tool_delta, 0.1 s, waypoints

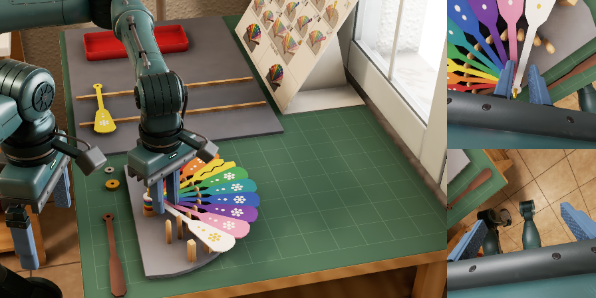R -228 611 685, 0 100 0, -15 0 -99, 110. L -94 746 904, 0 100 1, -68 1 -74, 22. Base. Camera 808, 0 58 82, 100 0 0

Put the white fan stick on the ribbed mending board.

R500500500 L499501504500500502500 B500500500
